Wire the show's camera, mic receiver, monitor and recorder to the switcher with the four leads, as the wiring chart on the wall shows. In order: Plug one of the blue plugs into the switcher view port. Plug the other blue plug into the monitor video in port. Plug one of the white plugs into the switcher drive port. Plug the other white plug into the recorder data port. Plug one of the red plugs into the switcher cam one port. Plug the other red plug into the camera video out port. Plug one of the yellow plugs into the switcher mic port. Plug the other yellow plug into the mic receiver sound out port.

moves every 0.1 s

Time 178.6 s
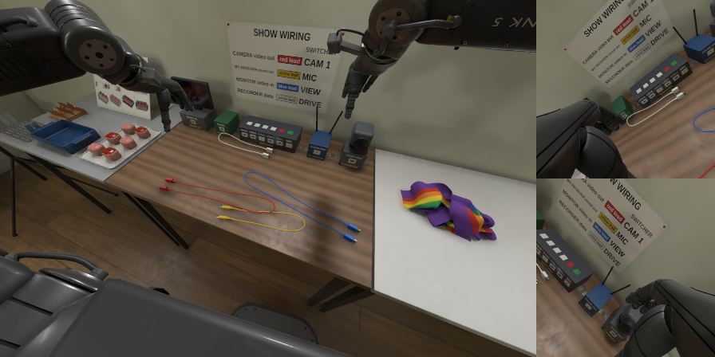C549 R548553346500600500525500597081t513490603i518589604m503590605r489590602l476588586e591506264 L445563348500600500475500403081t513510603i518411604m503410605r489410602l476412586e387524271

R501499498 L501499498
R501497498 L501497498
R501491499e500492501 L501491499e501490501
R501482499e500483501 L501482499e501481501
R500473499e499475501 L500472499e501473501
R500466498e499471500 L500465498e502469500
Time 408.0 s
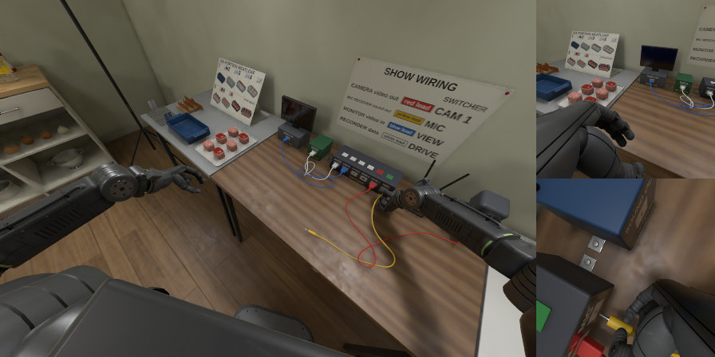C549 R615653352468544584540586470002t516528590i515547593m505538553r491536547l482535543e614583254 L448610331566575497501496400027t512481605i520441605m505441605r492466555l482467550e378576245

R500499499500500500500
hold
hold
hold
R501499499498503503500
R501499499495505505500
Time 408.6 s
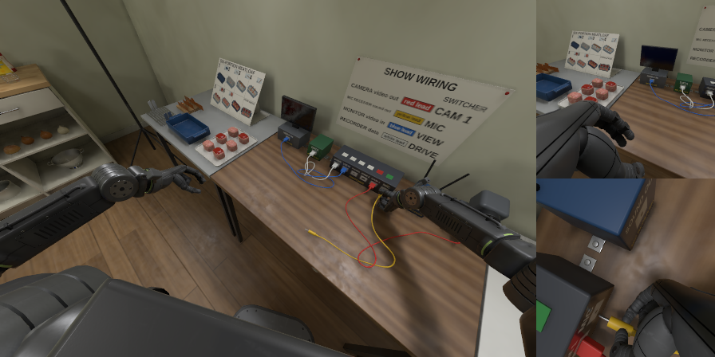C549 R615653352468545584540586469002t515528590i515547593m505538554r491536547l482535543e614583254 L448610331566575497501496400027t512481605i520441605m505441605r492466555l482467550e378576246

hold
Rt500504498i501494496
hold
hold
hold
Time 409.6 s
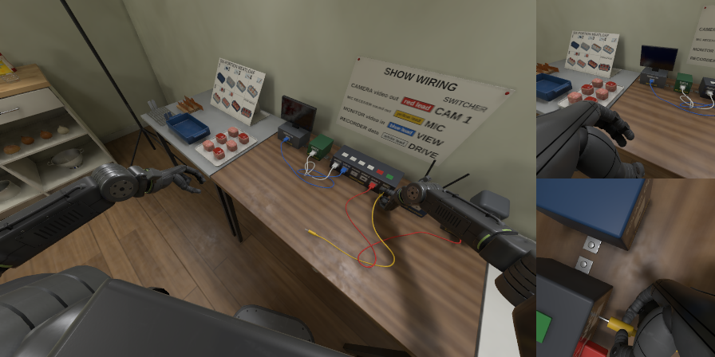C549 R616653353469547582534587463003t515527590i515547592m505538554r491536547l482535543e613583256 L448610331566575497501496400027t512481605i520441605m505441605r492466555l482467550e378576245

R503499503500500500500
hold
hold
hold
Rt501506498
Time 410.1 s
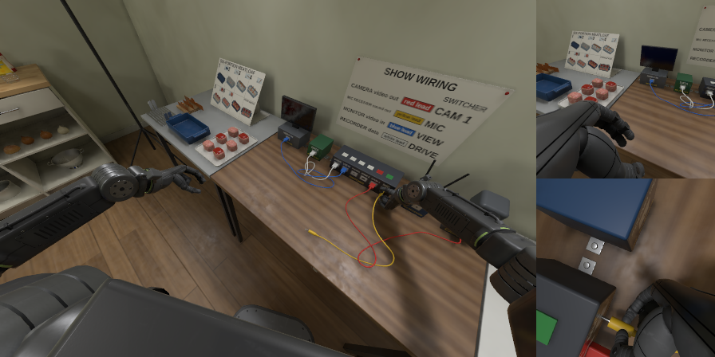C549 R617653354468547582534587463003t515527590i515547592m505538554r491536547l482535543e612583258 L448610331566575497501496400027t512481605i520441605m505441605r492466555l482467550e378576246

Ri501493497m500500499
Rt501508497i502492496
Rt501511495i502490494
R502499501t503518490i504483488m500500501r500500501l500500501
R503499502t504524483i504477480
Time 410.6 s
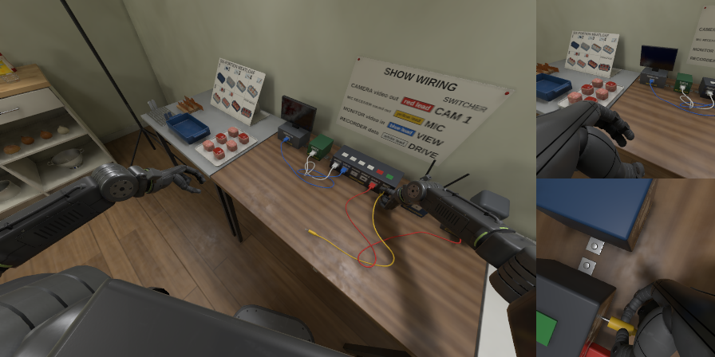C549 R617653354468547582534587463001t514529590i516547592m505538553r491536548l482535543e612583258 L448610331566575497501496400027t512481605i520441605m505441605r492466555l482467550e378576246

R504499503
R505499504t505525483m500500499r500500499l500500499
R505499505i506477480
R505499505t505524483
R506498505
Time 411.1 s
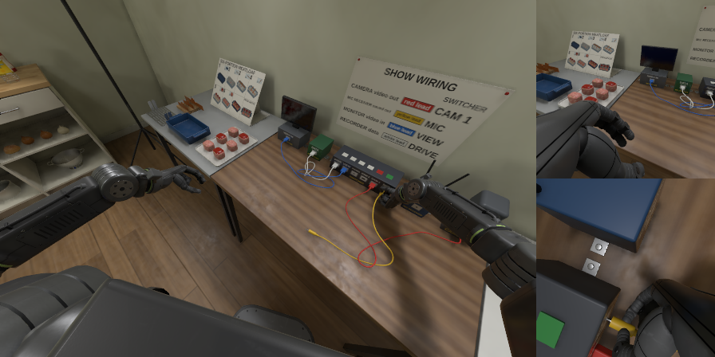C549 R618653356468548582534587463000t513529590i515547592m505538553r491536547l481535543e610584260 L448610331566575497501496400027t512481605i520441605m505441605r492466555l482467550e378576246

R506498505
R507498506
R507498507
hold
hold
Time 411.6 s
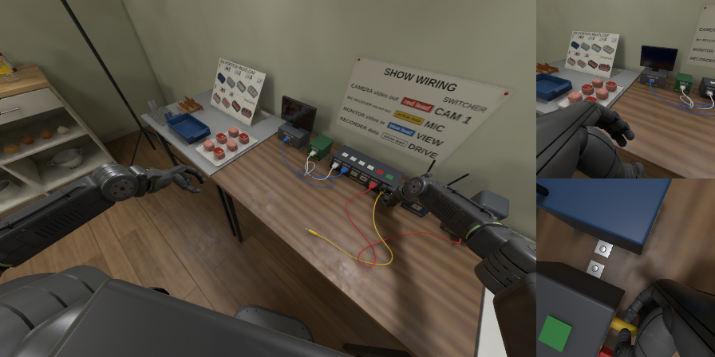C549 R619653357468548582534587463000t512530590i515547592m505538553r491536547l481535543e609584262 L449610331566575497501496400027t512481605i520441605m505441605r492466555l482467550e378576246

R504498503
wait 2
R503499501
R502499500
R501500499
R500500498
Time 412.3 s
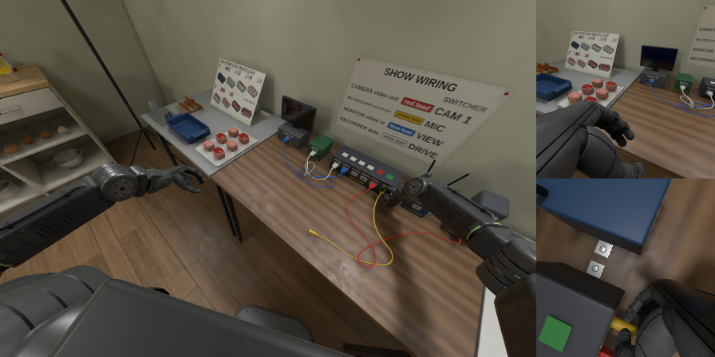C549 R619653357469547582534587463000t512530590i515547592m505538553r491536547l481535543e609584261 L448610331566575497501496400027t512481605i520441605m505441605r492466555l482467550e378576246

R499500497
R499500496
hold
Rt504522484i505478482
Rt503519488i504481486
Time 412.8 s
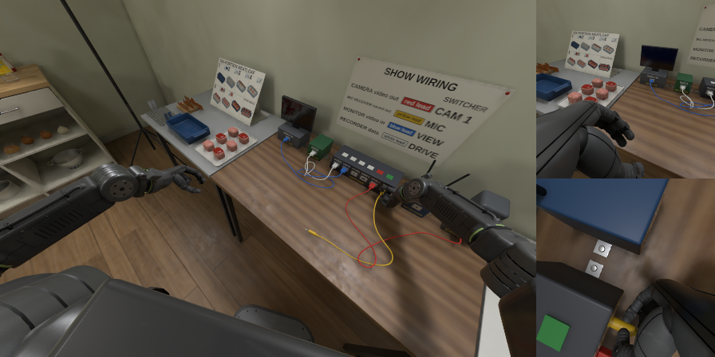C549 R618653356469547582534587463000t514529590i516547592m505538553r491536547l481535543e610584260 L448610331566575497501496400027t512481605i520441605m505441605r492466555l482467550e378576245

Rt504521486i505479484
Rt504523483i505478481
Rt504524482i505477480
Rt503519487i504481486
Rt501507496i501493496
Rt500499500i500500501
R499499498t500499500i500501500
Rt500499500i500502500
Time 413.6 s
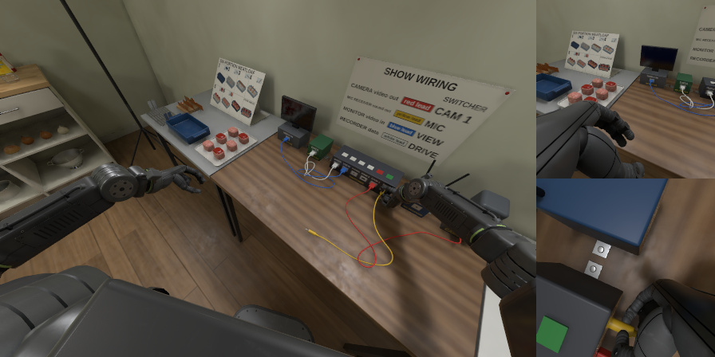C549 R618653355468547582534587463003t513527591i515548593m505538553r491536547l481535543e610584259 L448610331566575497501496400027t512481605i520441605m505441605r492466555l482467550e378576245

Rt500498499i500502499
Rt500495500i499507499m500500501r500499501l500500501
Rt500491500i499511499m500499505r500498503
Rt500495500i499508499r500499505l501498504
Rt501498500m500500505l501497504
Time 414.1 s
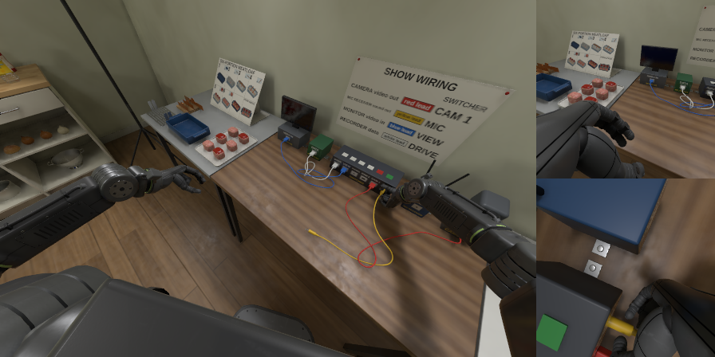C549 R618653355468547582534587463015t513520590i514558592m505537556r491534550l481534544e610584259 L448610331566575497501496400027t512481605i520441605m505441605r492466555l482467550e378576245

Rt501501500i499500500m500500505r500500502l501499505
Ri500499500r500500502
Rm500499503
Rm500500502r500500502l500500501
Rm500500501r500500502l500500501
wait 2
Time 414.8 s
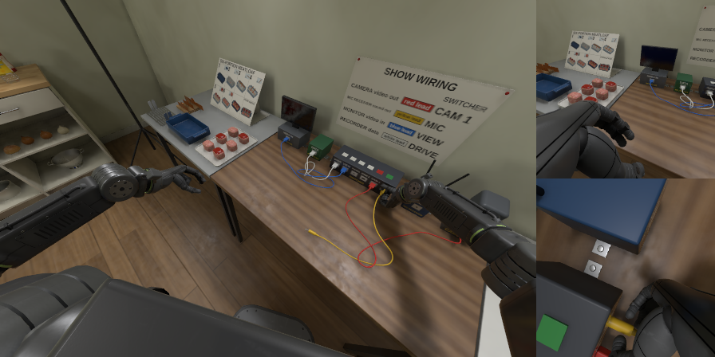C549 R618653356469547582534587463014t514521590i514558591m505537562r491534554l482533550e610584259 L448610331566575497501496400027t512481605i520441605m505441605r492466555l482467550e378576245

R504489487r500500501
R508477477500499499500
R510464471501494496500
R505455472502488492500
R494452474503481487500
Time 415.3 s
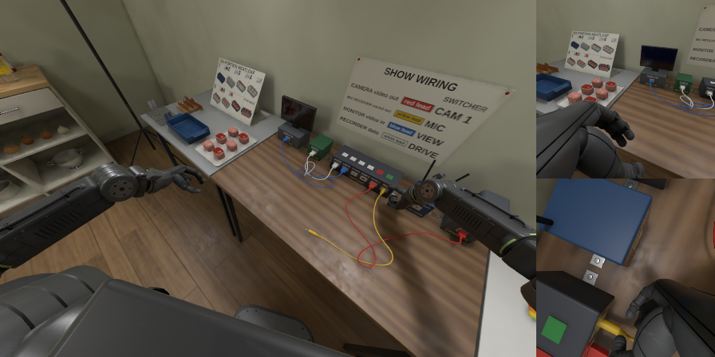C549 R620644349467548581538586465014t514521590i514558591m505537562r491534555l482533550e618579250 L448610331566575497501496400027t512481605i520441605m505441605r492466555l482467550e378576245

R481454475504477484500
R466465474504473481500e518477471
R454478473505470479500
R447491473505469478500
R445500474505468478500
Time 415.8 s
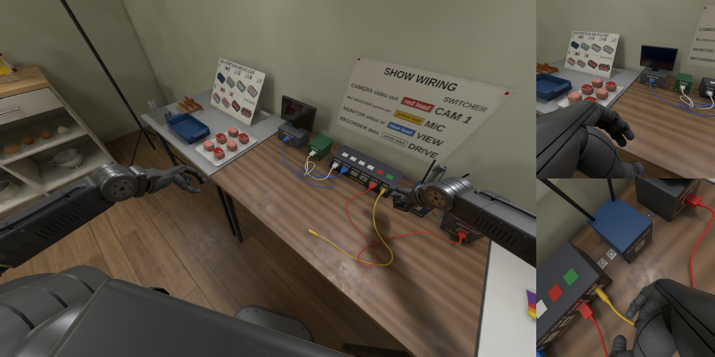C549 R608632339454554570567573488014t514521590i514558591m505537562r491534555l482533550e625571240 L448610331566575497501496400027t512481605i520441605m505441605r492466555l482467550e378576246

R445505475505468478500
R446507477505468478500
R446508477505468478500
R446508478505469479500
R446509477505469479500e496506507
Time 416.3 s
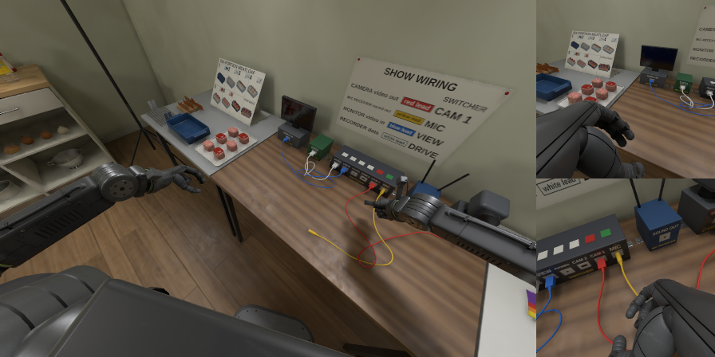C549 R587635329446566552583549525014t514521590i514558591m505537562r491534555l482533550e625573238 L448610331566575497501496400027t512481605i520441605m505441605r492466555l482467550e378576246

R446508477505469479500
R445509477505469478500
R443509476505469478500
R442511476505469478500
R442513475505469479500
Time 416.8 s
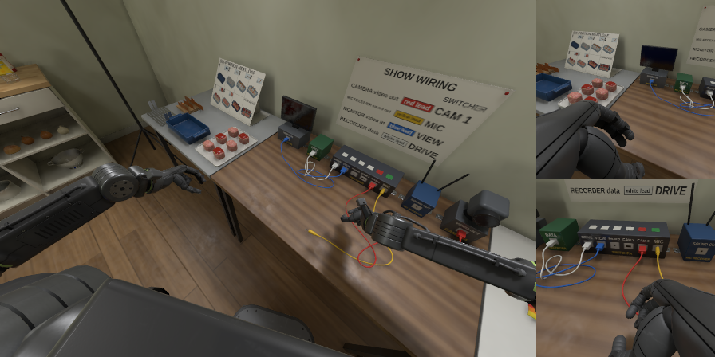C549 R567639321449578536578524558014t514521590i514558591m505537562r491534555l482533550e622577242 L448610331566575497501496400027t512481605i520441605m505441605r492466555l482467550e378576246

R444517476505471480500e483518524
R448519478504475482500e481518525
R456522481503479485500e481518523
R466522485502483489500
R479516490502489493500
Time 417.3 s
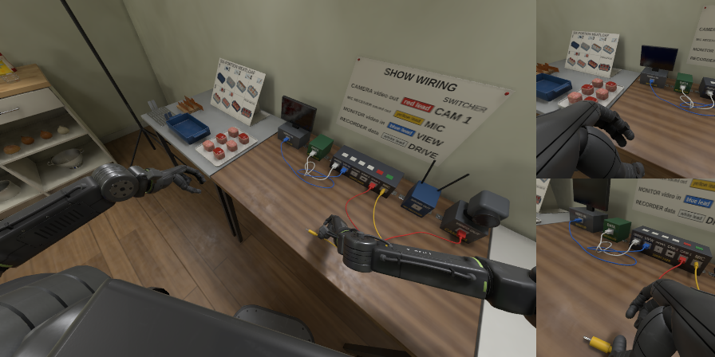C549 R546647312460589523554502584014t514521590i514558591m505537562r491534555l482533550e616584251 L448611331566575497501496400027t512481605i520441605m505441605r492466555l482467550e378576246

R489509494
hold
hold
hold
hold
R500507505500501500500
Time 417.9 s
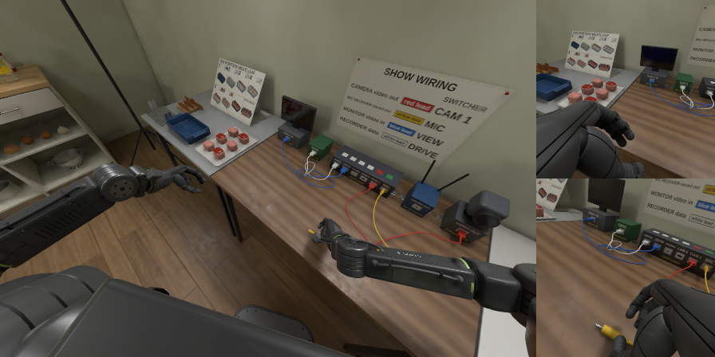C549 R543650311462590522550500587014t514521590i514558591m505537562r491534555l482533550e614586252 L448610331566575497501496400027t512481605i520441605m505441605r492466555l482467550e378576246

R499515511500502500500
R498524512500503500500
R499529510500503500500e487514508
R500528505
R500523501
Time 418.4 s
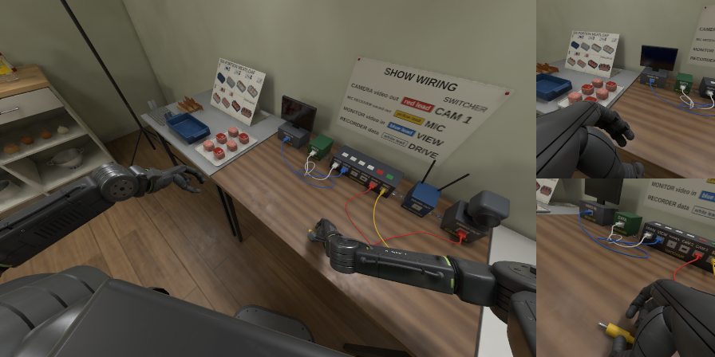C549 R543658314463590523552500585014t514521590i514558591m505537562r491534555l482533550e610590254 L448610331566575497501496400027t512481605i520441605m505441605r492466555l482467550e378576246

R500515499500501500500
hold
hold
hold
hold
Rt500505500i500496500
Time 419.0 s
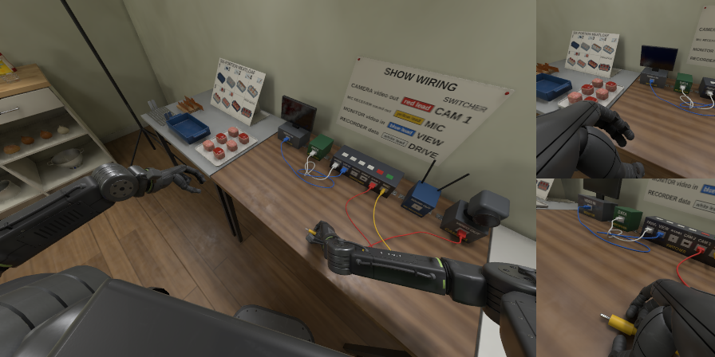C549 R543662315463590523553500585014t515521590i514558591m505537562r491534555l482533550e609592255 L448610331566575497501496400027t512481605i520441605m505441605r492466555l482467550e378576246

hold
Ri500496500
Ri500496500
Ri500496501
Rt499502501i500496501
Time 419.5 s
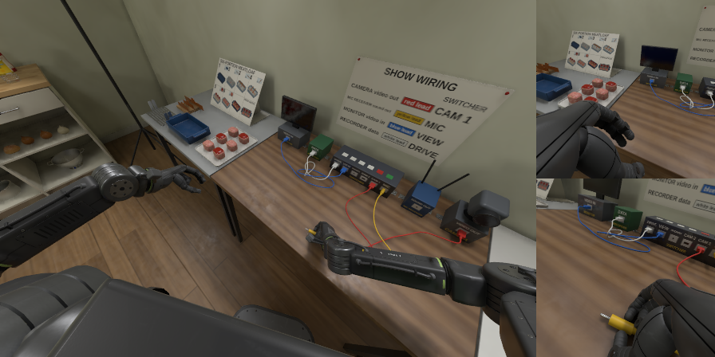C549 R543662315463590523553500585006t515525590i515552591m505537562r491534555l482533550e609592255 L448610331566575497501496400027t512481605i520441605m505441605r492466555l482467550e378576246

Rt499503500i500496500
Ri501495500
Rt500503500i501495500
Rt500500499i500498499
Rt500504498i500496497m500500498r500500498l501500499
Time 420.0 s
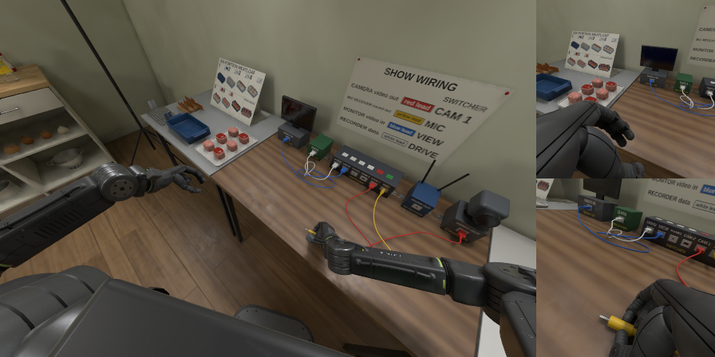C549 R543662315463590523553500585003t515527590i516548592m505537562r491534555l482533550e609592255 L448610331566575497501496400027t512481605i520441605m505441605r492466555l482467550e378576246

Rt501508496i502492495m500500497l501500498
Rt501509496r500500498
Rt501510496i502491496m500500497r500500498l500500498
Rt500507498i499494498r500500498l500500498
Rt500504499i498497499m500500497r500500498
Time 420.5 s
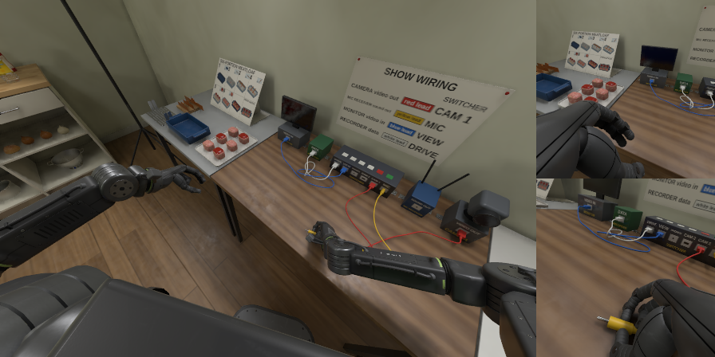C549 R543662315463590523553500585001t515528590i518547591m505537558r491534552l482533547e609592255 L448610331566575497501496400027t512481605i520441605m505441605r492466555l482467550e378576246

Rt500505498i498495497r500500498l501500498
Rt501506498m500500497r500500498
Rt501507497i501493496r500500498l500501498
R501493499500501501500t502509496i502492496m500500498r500500498l500500498
R501479499500503502500t502510496i502491495m500501498r500501498l500500498
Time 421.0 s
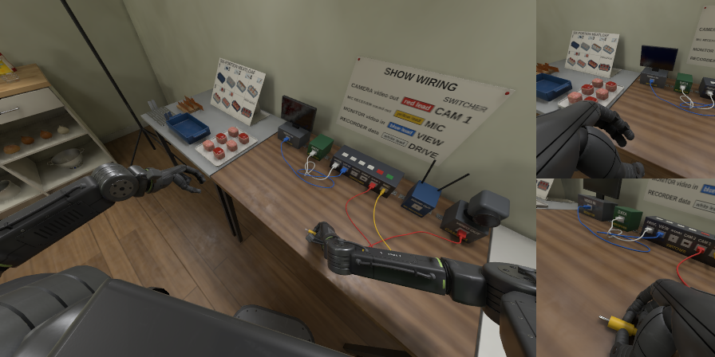C549 R543662314463590523553500585002t515528590i516547591m505537554r492534549l482534544e609592254 L448610331566575497501496400027t512481605i520441605m505441605r492466555l482467550e378576246

R503462500499507505500t501508497i501493496l500501499e510485499
R506447499498513509500t501505498i500495497r500501499l500501499e514479497
R514440500497519513500t501504498i500496498r500501499e519475492
R526439501497523517500t501505498i501495498e523472484
R540447502497526519500t501507497i501494497r500501499e527472474
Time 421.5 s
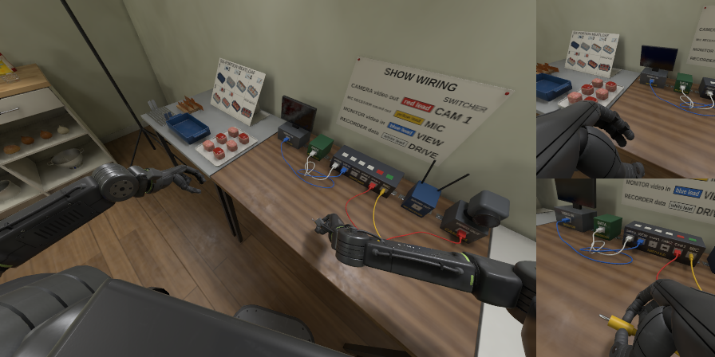C549 R546643315457586528567510574002t515528590i516548592m505538553r492535548l482535543e615585252 L448611331566575497501496400027t512481605i520441605m505441605r492466555l482467550e378576246

R553458503496528520500t501508497i501493496e528472466
R563472503496530521500t501509496i502492495e527473461
R569483504496531522500t501509496i502491495
R571491504496532522500
R572496504496532522500t501510496i500490495
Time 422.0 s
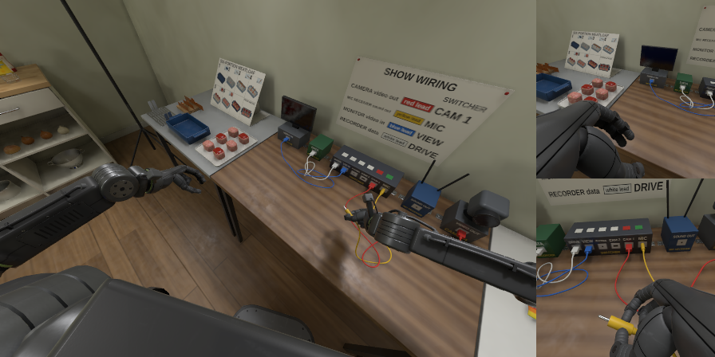C549 R569632317448574543584535542002t515528590i517547591m505538553r492536547l482535543e625575238 L448610331566575497501496400027t512481605i520441605m505441605r492466555l482467550e378576246

R571498504496532522500
R571498504496532522500
R571498504496532522500
R571498504496532522500
R571499504496532522500
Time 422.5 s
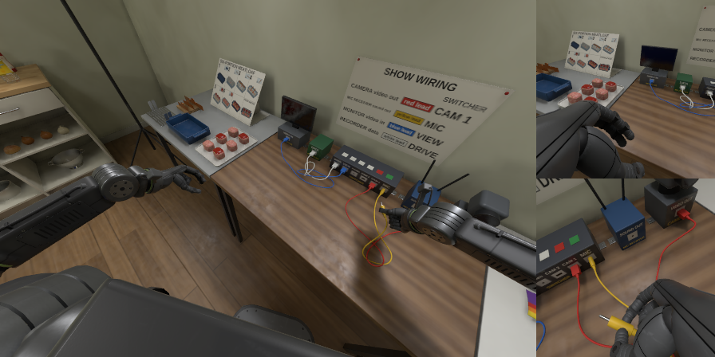C549 R597631320450561561579562503001t515529590i515547592m505538553r492536547l482535543e628569226 L448610331566575497501496400027t512481605i520441605m505441605r492466555l482467550e378576246

R571500505496532522500e503489492
R570506505496531521500e501495499
R569513506496530521500e499501505
R559527506496528519500e497508513
R544541506496526518500e494516519
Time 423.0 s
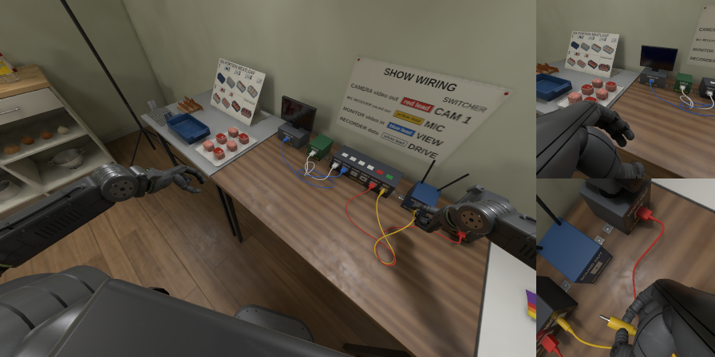C549 R624635323462552576552581471001t515529590i515547592m505538553r492536547l482535543e629568225 L448611331566575497501496400027t512481605i520441605m505441605r492466555l482467550e378576246

R529549507497523515500
R519549509497519512500
R514540511498514508500
R513527513
R511515512
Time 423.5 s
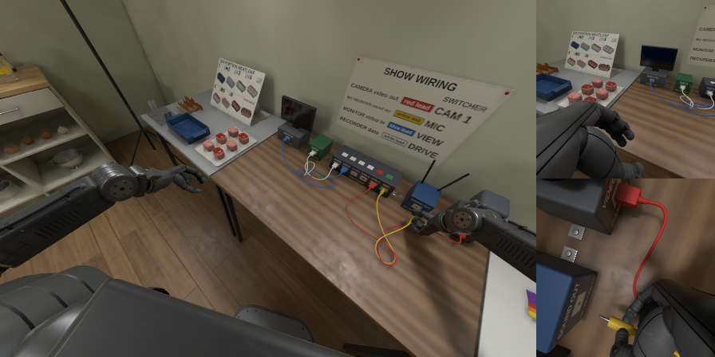C549 R634651327473549583529586458001t515529590i515547592m505538553r492536547l482535543e625576234 L448610331566576497501496400027t512481605i520441605m505441605r492466555l482467550e378576246

R507507508
hold
Rt501509496
Rt500506498i501493497l500501500
Rt500505498i501494498
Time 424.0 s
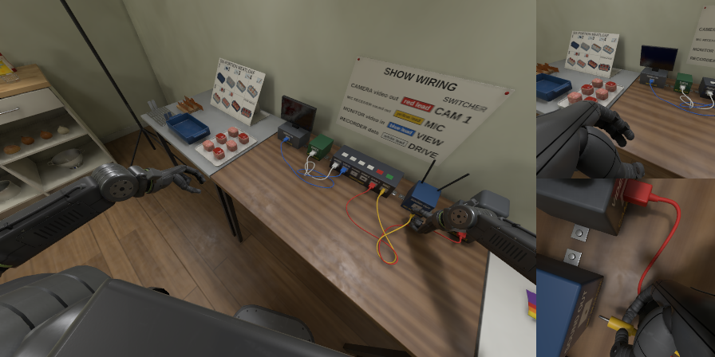C549 R636653329474549583529586458002t515528590i515547592m505538553r492536547l482535543e623578237 L448610331566575497501496400027t512481605i520441605m505441605r492466555l482467550e378576246

hold
R501499500501499499500i501494497
R504499501504496497500l500499500
R507499503505495496500
R507499504
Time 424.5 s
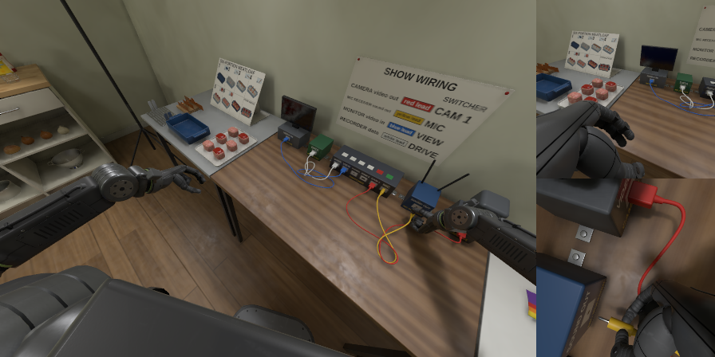C549 R637653330472548583532586461002t514528591i515547593m505538553r492536547l481535543e623579237 L448610331566575497501496400027t512481605i520441605m505441605r492466555l482467550e378576246

R506499504
hold
R501499501
hold
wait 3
R499499499500499500500
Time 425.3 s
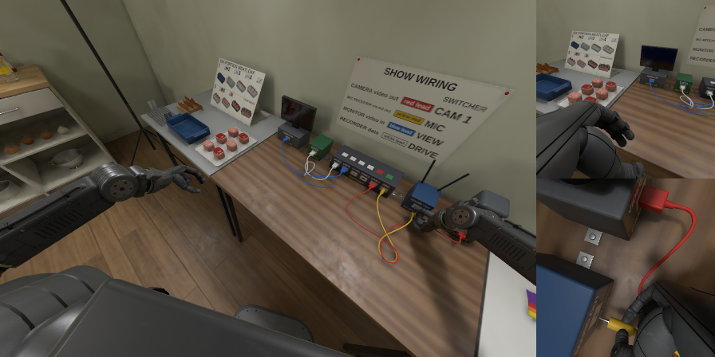C549 R638653331472547584534587463002t514528591i515547593m505538553r492536547l481535543e623579238 L448610331566575497501496400027t512481605i520441605m505441605r492466555l482467550e378576246

hold
hold
R500499499
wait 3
R500499499501503500500
R500499500501505500500
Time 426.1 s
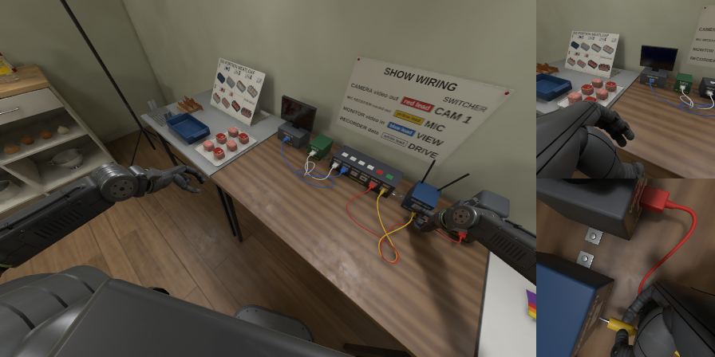C549 R638653331471547584534587463002t514528591i515547593m505538553r492536547l481535543e623579238 L448610331566575497501496400027t512481605i520441605m505441605r492466555l482467550e378576246

R501500501
R503499502
R504499503
R504499503
hold
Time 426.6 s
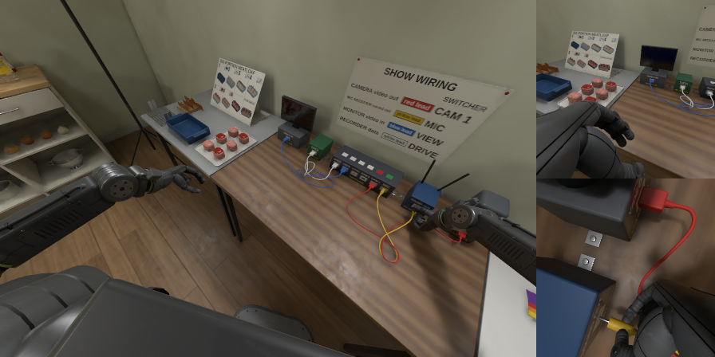C549 R639653332475546585532587462002t514528591i515547593m505538553r492536547l481535543e622580239 L448610331566575497501496400027t512481605i520441605m505441605r492466555l482467550e378576246

hold
hold
Rt501507497i501493496
Rt501508496i501492495
Rt502509496i502491495
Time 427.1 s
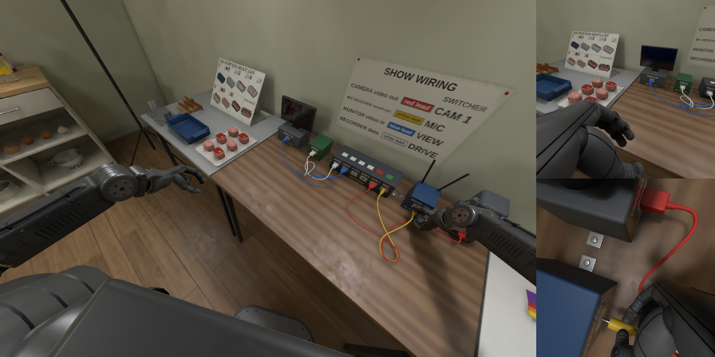C549 R640653333475546585532587462002t514528591i515547592m505538553r492536547l481535543e622580239 L448610331566575497501496400027t512481605i520441605m505441605r492466555l482467550e378576246

Rt502512494i503488493
R501499501t503519489i504482487m500500501r500500501l501500501
R502499503t504525482i506477480
R503499504
R504499505t505525482m500500499r500500499l500501500
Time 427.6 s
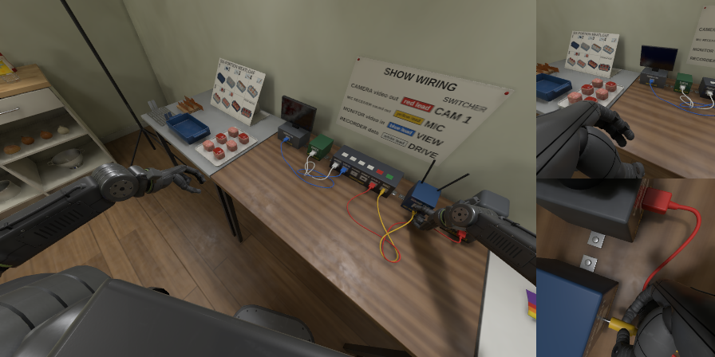C549 R640653333475546585532587462001t513529590i515547592m505538554r492536548l482535544e622580240 L448610331566575497501496400027t512481605i520441605m505441605r492466555l482467550e378576246

R505499505
R504499505i506476480l500500499
R505498505
R506498506
R506498507
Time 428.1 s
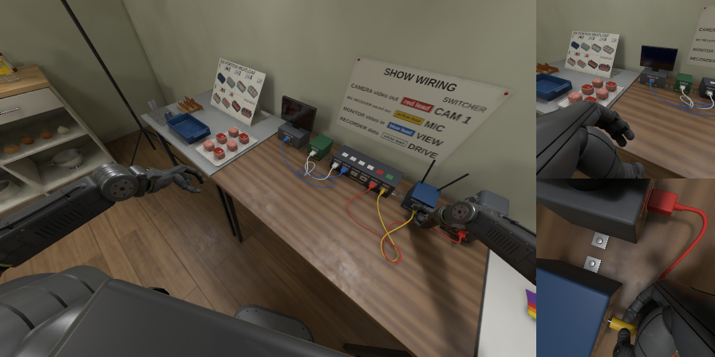C549 R641652335475547585532587462000t513530590i515548592m505538553r492536547l482535543e622581243 L449610331566575497501496400027t512481605i520441605m505441605r492466555l482467550e378576247

R507498507
hold
R504498504
hold
hold
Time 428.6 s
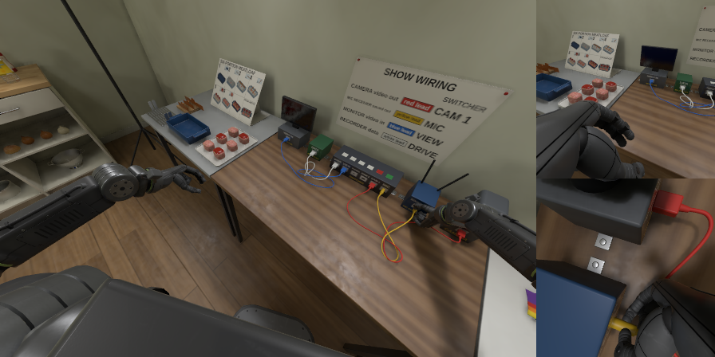C549 R642652336475547585532587462000t512530590i515548592m505538553r492536547l482535543e621581244 L448610331566575497501496400027t512481605i520441605m505441605r492466555l482467550e378576247

hold
R502499502
R501499500
R500500499
R499500498
R499500497
R498500496
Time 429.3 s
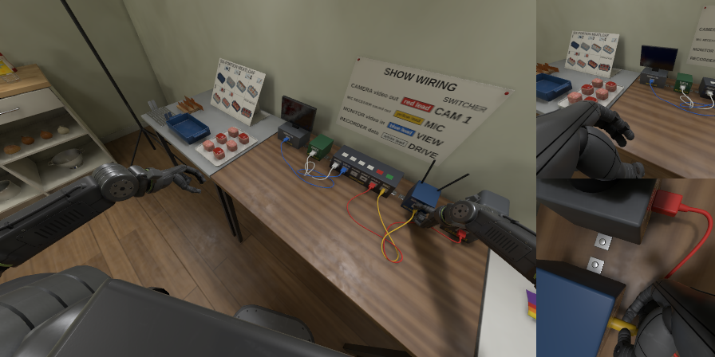C549 R642652335475546585532587462000t513530590i515548592m505538553r492536547l482535543e621581242 L448610331566575497501496400027t512481605i520441605m505441605r492466555l482467550e378576246

hold
Rt506523484i506477481
Rt504519487i504480485r499501500
Rt504522485i505478483
Rt505524483i506477481
Rt505525481i506476479
Rt504520487i505481485
Rt501507496i501492496
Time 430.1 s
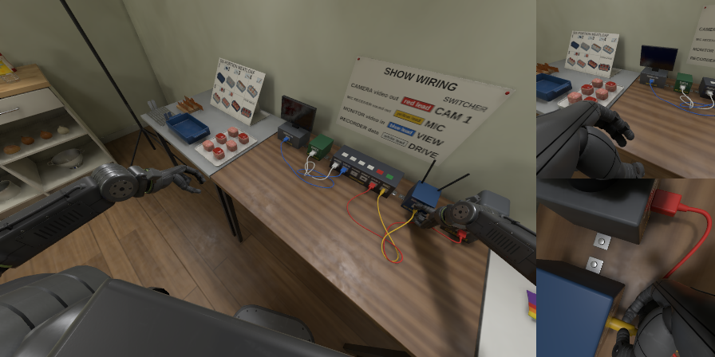C549 R641653334475546585532587462000t514529591i515547592m505538553r491536547l482535543e621581241 L448610331566576497501496400027t512481605i520441605m505441605r492466555l482467550e377576245

Rt500499500i501500500
Rt500499500i500501500
Rt500499500i500502500
Rt500498499i500502499
Rt500495499i499506499m500500502r500499501l500500501
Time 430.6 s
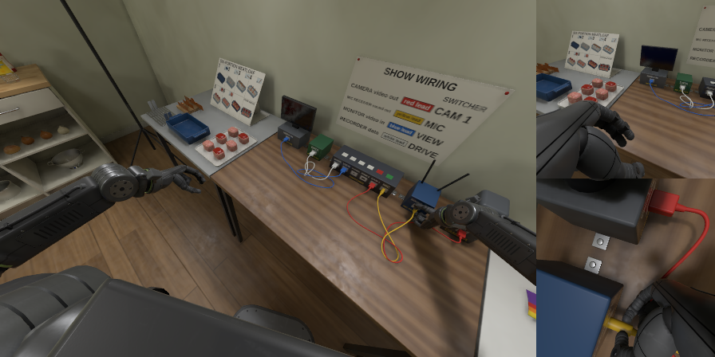C549 R641653334475546585532587462005t514526591i515550592m505538553r491536547l482535543e621581241 L448610331566575497501496400027t512481605i520441605m505441605r492466555l482467550e378576246

Rt500490501i499510499m500499505r500500503l501498502
Rt500494500i499508499m500498506r500499504l500499503
Rt500498500i499504500m500499506r501497504l501498504
Rm500500505r500498505l500499505
Rr500500503
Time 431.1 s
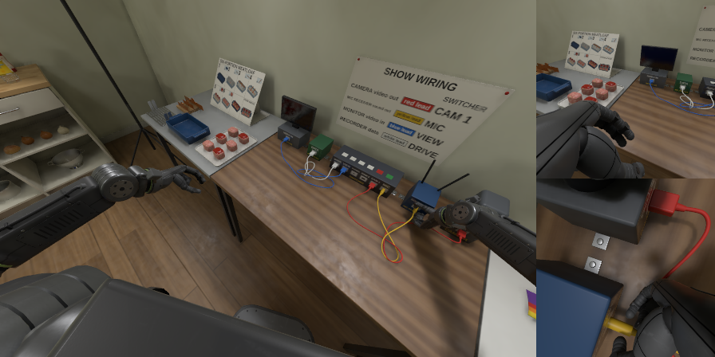C549 R641653334475546585532587462015t514520591i514558592m505536561r492534553l482532548e621581241 L448610331566575497501496400027t512481605i520441605m505441605r492466555l482467550e378576246

Rr500501503
Rr500500502
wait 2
R504490489
R507479479m500500501
R508464472499500499500
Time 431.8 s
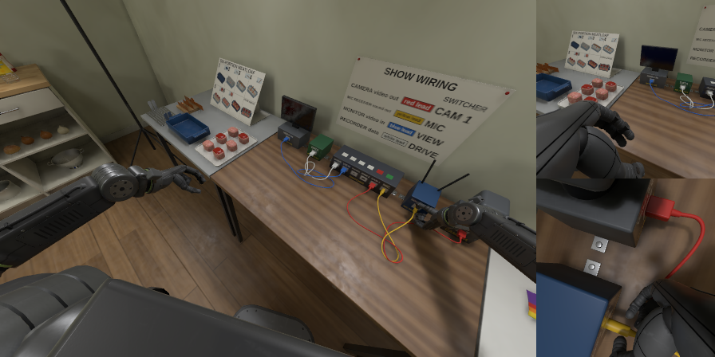C549 R642651332475546585532587462014t514520591i514558592m505536562r492534555l482532549e623579238 L448610331566575497501496400027t512481605i520441605m505441605r492466555l482467550e378576245

R505452471
R497445471499500499500l501500501
R488444471499500499500
R479447469498500498500
R472453465
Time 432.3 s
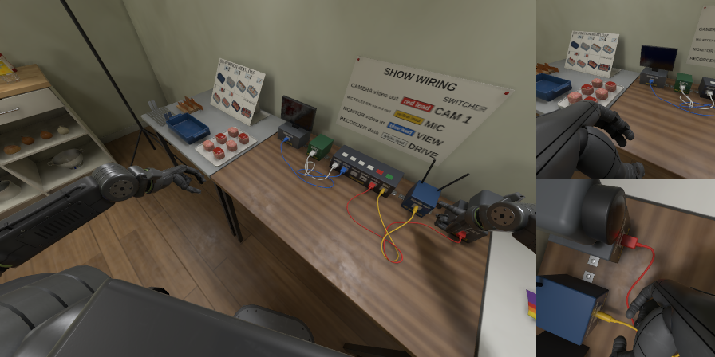C549 R641633322476548585534586461014t514520591i514558592m505536563r492534556l482532550e629567223 L448610331566575497501496400027t512481605i520441605m505441605r492466555l482467550e378576246

R468458463498499498500
R465464462
R467470464
R470476468499499500500
R479484478
